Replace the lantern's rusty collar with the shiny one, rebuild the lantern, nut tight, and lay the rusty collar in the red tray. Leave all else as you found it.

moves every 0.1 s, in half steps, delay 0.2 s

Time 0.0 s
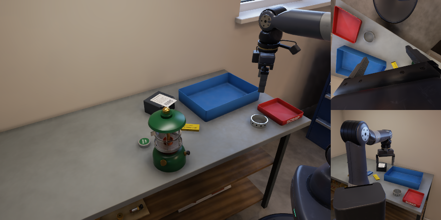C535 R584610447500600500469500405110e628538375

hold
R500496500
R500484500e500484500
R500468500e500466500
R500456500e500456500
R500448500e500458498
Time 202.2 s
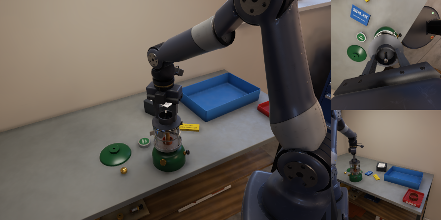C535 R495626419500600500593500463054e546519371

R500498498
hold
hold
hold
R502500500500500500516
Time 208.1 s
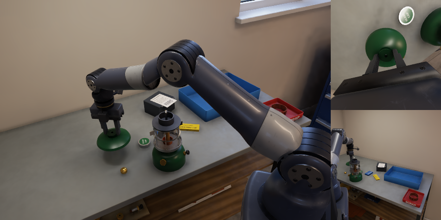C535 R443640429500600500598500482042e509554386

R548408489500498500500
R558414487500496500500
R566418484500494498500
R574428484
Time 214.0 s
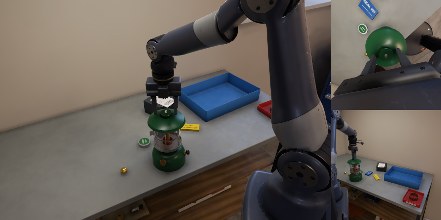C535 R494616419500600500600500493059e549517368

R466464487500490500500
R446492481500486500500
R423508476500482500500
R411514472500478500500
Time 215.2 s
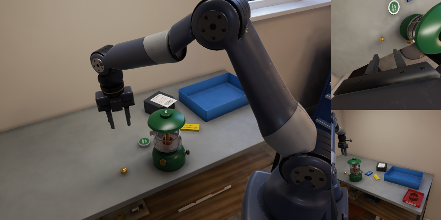C535 R454626406501600501596499527043e522532371

R494600498
R500598500
R502598500
R502594500
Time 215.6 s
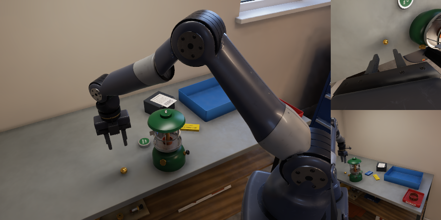C535 R451650405501600501596499529043e513541374

R502570500
R502546500
R502520500
hold
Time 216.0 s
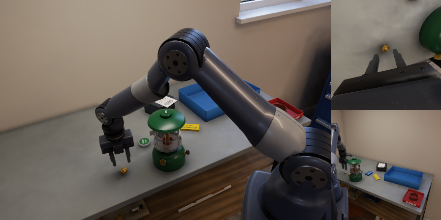C535 R451666405501600501596499529043e507550377

hold
hold
hold
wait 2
R502508502
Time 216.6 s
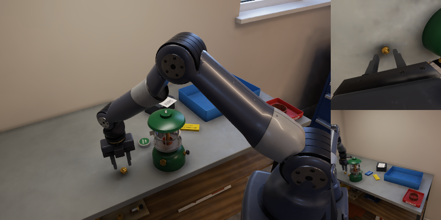C535 R451667405500600501596499529043e507550377

R502520502
R502530500
R502532500
R502524500
R502512500500500500476
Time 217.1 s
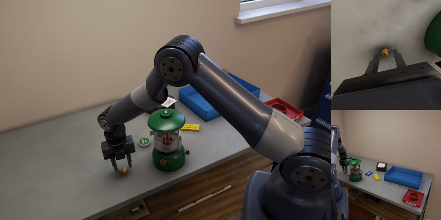C535 R451672405500600501596499529043e505554378

R502504500
hold
R502500500
hold
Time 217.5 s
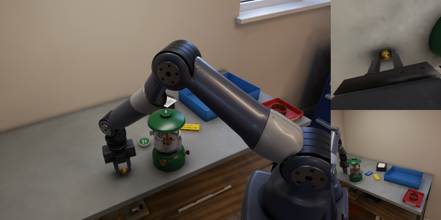C535 R451675405501600501596499529026e504555378

hold
R502486500
R502468498
R502438498
R502418500
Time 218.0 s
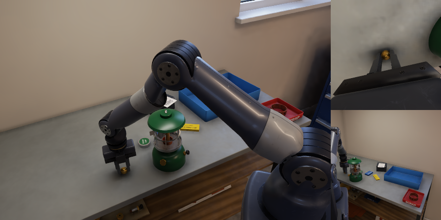C535 R451673405500600501596499529025e506553378

R502400500
R504394500
R506392500
R508394502500498500500
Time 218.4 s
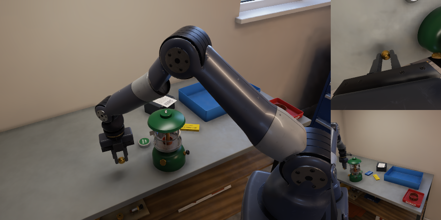C535 R451655405500600501596500529025e513542374

R516396504
R528400507500496500500
R544406513498494500500
R558412519498490500500
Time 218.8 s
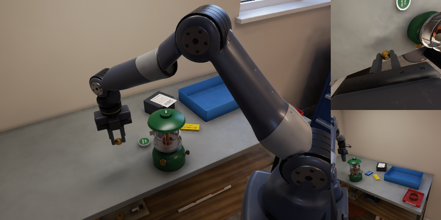C535 R453632406500600501595500531025e522532371

R573428522500488500500
R585444524500486498500
R593456528500486498500
R595462528500486500500
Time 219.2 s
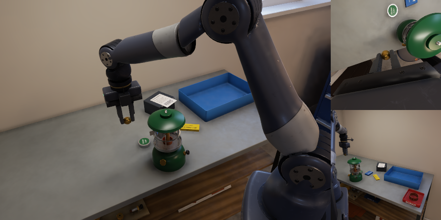C535 R467615410500600500593500538025e536522368

R591466526500486500500
R585472526500486498500
R567494520500488498500
R542518513
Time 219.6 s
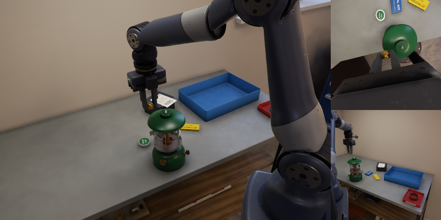C535 R486607416500600500588500548025e549516366

R520534508502498500500
R508538504502498500500
R504524500
R502508500
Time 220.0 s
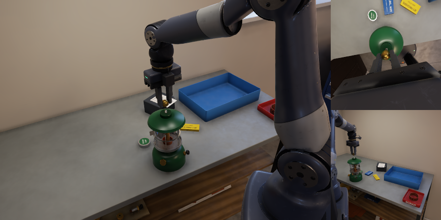C535 R494612419500600501585499552025e551516366

hold
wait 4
R500502500
R500506498
R500508498
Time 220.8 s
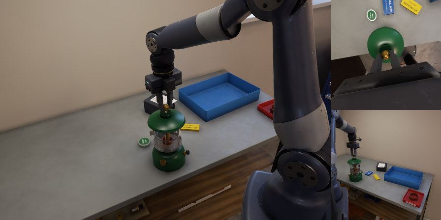C535 R495613419500600501585499552025e550516367

R500508500
R500508500
R500508498
hold
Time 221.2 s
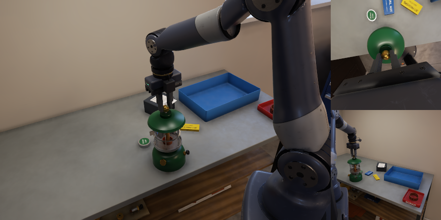C535 R494615419500600501585499552025e550517367

R500502498
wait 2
R502502500498516500500
R502502500498536500500
R502502500500566500500
